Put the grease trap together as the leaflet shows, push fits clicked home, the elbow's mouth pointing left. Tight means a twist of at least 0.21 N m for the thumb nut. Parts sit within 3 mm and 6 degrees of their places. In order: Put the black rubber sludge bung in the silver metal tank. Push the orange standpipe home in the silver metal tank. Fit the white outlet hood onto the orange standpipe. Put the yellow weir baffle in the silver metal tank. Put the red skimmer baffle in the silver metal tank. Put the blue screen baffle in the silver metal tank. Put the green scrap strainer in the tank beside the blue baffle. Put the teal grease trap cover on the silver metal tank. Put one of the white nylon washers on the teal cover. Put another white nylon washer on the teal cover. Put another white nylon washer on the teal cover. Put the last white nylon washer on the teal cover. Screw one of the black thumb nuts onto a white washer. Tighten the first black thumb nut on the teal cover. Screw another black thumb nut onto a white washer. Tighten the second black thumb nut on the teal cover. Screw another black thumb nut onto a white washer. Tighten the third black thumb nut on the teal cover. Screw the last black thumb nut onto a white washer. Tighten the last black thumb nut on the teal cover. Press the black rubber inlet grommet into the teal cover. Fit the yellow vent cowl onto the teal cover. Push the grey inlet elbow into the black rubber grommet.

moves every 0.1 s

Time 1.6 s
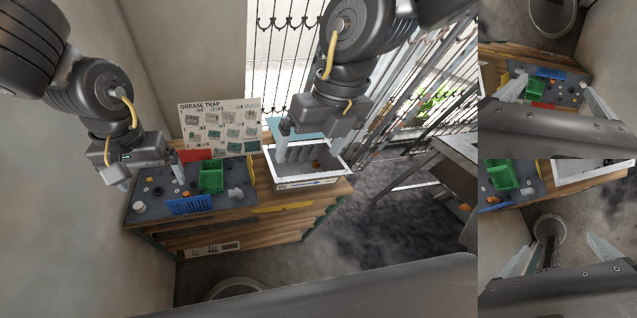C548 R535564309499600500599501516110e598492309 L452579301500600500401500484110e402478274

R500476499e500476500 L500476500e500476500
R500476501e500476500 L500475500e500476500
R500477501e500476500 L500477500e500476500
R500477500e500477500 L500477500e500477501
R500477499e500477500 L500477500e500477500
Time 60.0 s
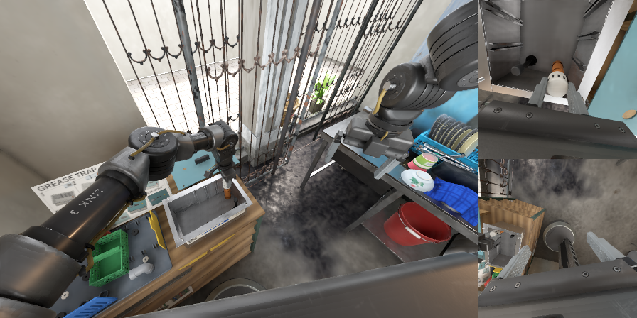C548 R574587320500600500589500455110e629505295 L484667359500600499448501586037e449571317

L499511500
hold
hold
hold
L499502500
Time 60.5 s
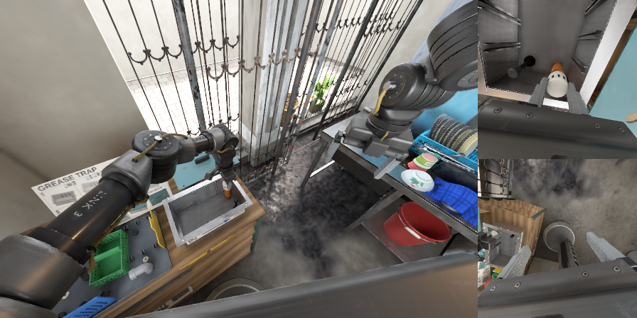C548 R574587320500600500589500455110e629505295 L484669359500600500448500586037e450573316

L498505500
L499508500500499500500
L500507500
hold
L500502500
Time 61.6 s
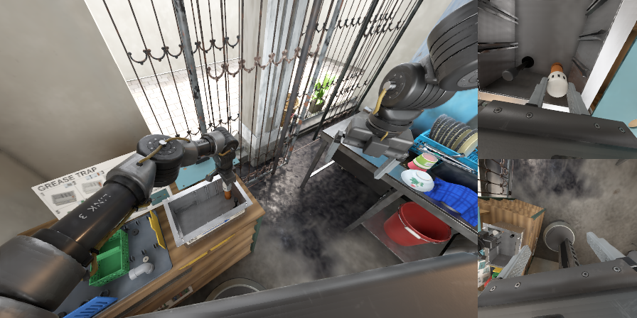C548 R574587320500600500589500455110e629505295 L484672359500600500448500585037e451575315

L500506499
L500505500
L500505500
L499505500
L499505500
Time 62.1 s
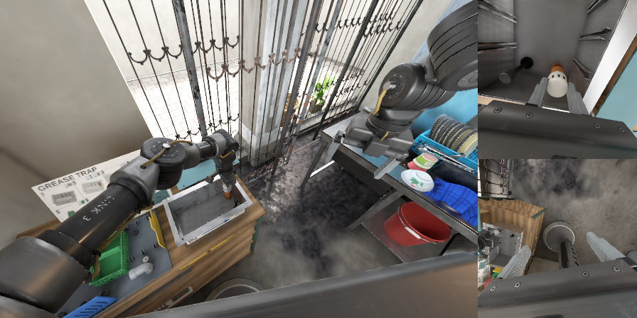C548 R574587320500600500589500455110e629506295 L484674360500600500448500585037e453577315

L499508500
L499510500
hold
L499507500
L499505500
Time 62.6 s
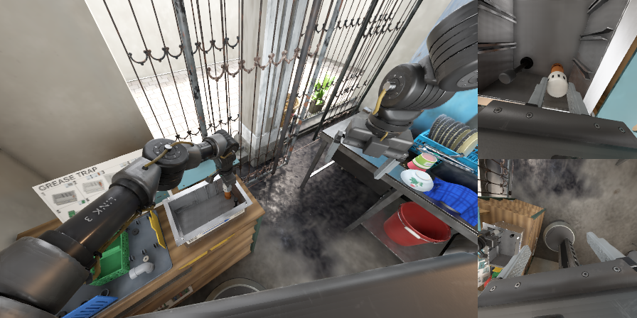C548 R574587320500600500589500455110e629506296 L484674360500600500448500585037e453578315

L499503500
L499501500
L499499500
L499498500
hold
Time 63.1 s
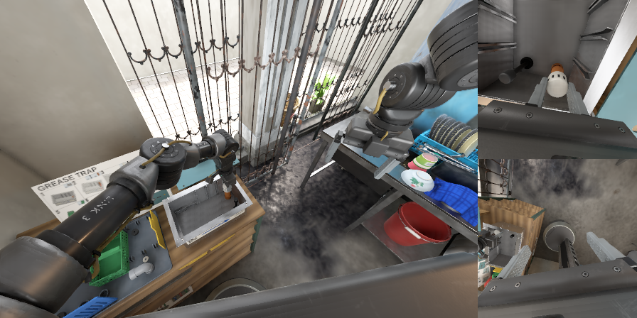C548 R574587320500600500589500455110e629505294 L484674359500600500448500585037e452577315

hold
L499499500500500500510
L499500500500500500509
hold
hold
hold
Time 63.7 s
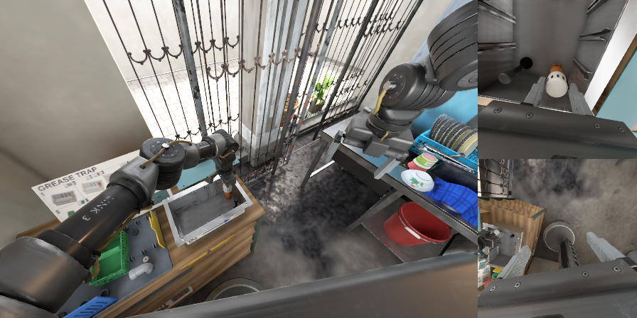C548 R574587320500600500589500455110e629505295 L484674359500600500448500585046e452577315

hold
hold
L500491500e497490503
L499481499500501500471
L492469496500505500500
L484465490500509500500
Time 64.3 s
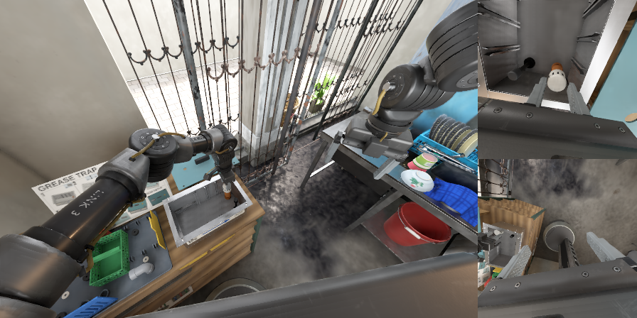C548 R574588320500600500589500455110e629506295 L482667358500600500451500587034e448572317

L470471482500517500500
L459484475499524500500
L451494470499529500500
L450498469499530500500e442485496
L450500468499530500500e444486492
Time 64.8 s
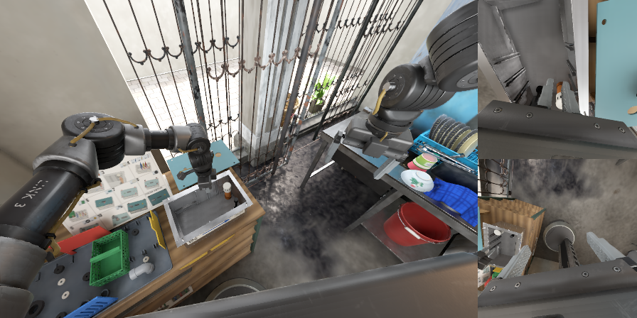C548 R574587320500600500589500455110e630506295 L463661346500600500491500600017e420562318

L451501469500529500500e448487490
L451501469500529500500
L451501469499529500500
L450500469499530500500
L450500469499530500500
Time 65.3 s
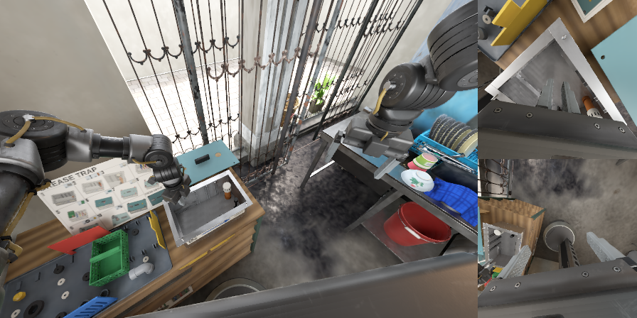C548 R574587320500600500589500455110e629506295 L439661331500600500539500592017e396557311

L451500470500529500500e456490477
L452500470500528500500e455494473
L452500470500528500500e454501468
L456501472500527500500
L462501476500523500500
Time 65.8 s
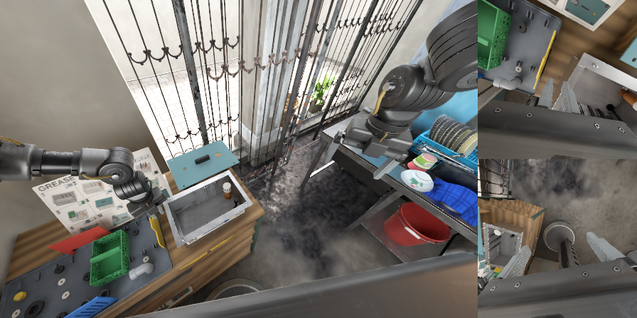C548 R574588320500600500589500455110e629506295 L417661317500600501576499565017e374555297

L470504481499518500500e473502476
L481506488499512500500e483508483
L490509494500506501500e491513490
L496507499e497509496
Le500506499
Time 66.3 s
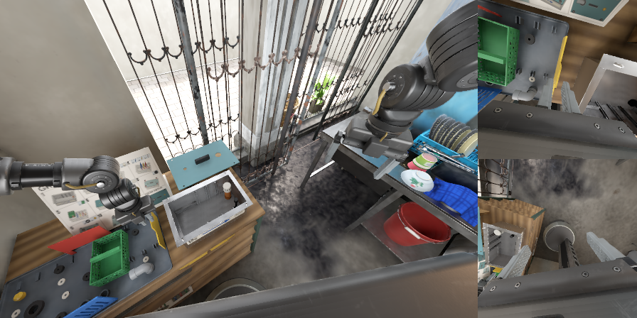C548 R574588320500600500589500455110e629506295 L410664312500600500585500553017e366559289

L500500501500500500500
hold
L500500499
L500504500
L499511501500501500500
L499518502
